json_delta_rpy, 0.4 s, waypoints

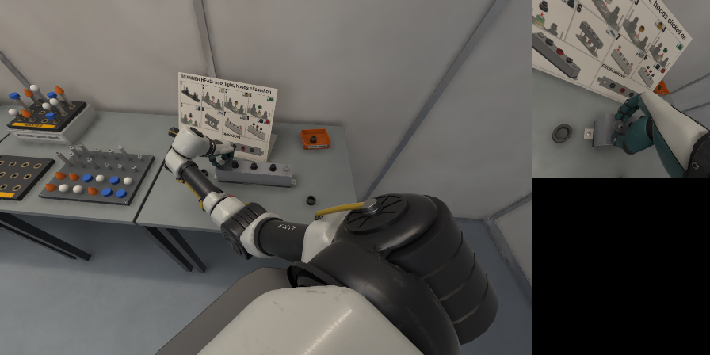R 570 -286 913, 0 0 -100, 26 -96 0, 26, tips 15 26 124, 24 66 125, 7 68 125, -10 43 56, -22 41 51. Base. Head -41 53. Camera 49 -52 1539, 45 -40 -80, -66 -75 0

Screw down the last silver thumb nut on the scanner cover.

{"arm": {"position": {"x": -0.4, "y": 0.2, "z": -0.5}, "rotation": {"roll": 0.2, "pitch": 0.1, "yaw": 46.9}, "grip": 0.29, "thumb": {"thumb_x": 0.2, "thumb_y": -0.8, "thumb_z": 0.0}, "index": {"index_x": 0.0, "index_y": 1.7, "index_z": 0.0}, "middle": {"middle_x": 0.0, "middle_y": 0.8, "middle_z": 0.0}, "ring": {"ring_x": 0.0, "ring_y": -1.3, "ring_z": 4.5}, "little": {"little_x": 0.9, "little_y": -2.0, "little_z": 5.2}}, "base": {"forward": -0.2, "left": 0.2, "turn_left": 0.0}}
